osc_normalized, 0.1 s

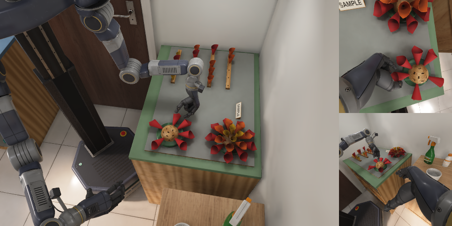R 501 -123 174, -55 42 -72, 52 85 10, 96, tips 15 -12 123, 21 106 124, 4 106 125, -13 107 122, -28 104 102. L 398 344 77, -16 -77 -61, -48 -48 74, 26, tips 15 -18 125, 15 -75 126, 7 -43 74, -10 -40 66, -21 -40 59. Base. Camera 899 -103 1066, -45 34 -83, 65 76 -5

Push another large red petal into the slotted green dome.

[0.000, 0.000, 0.000, 0.000, 0.000, 0.000, -1.00, 0.000, 0.000, 0.000, 0.000, 0.000, 0.000, 0.000, 0.000, 0.000, 0.000, 0.000, 0.000, 0.000, 0.000, 0.000, -0.011, 0.040, 0.015, 0.052, -0.025, -0.045, 0.45, 0.000, 0.000, 0.000, 0.000, 0.000, 0.000, 0.000, 0.000, 0.000, 0.000, 0.000, 0.000, 0.000, 0.000, 0.000, 0.000, 0.000, 0.000]
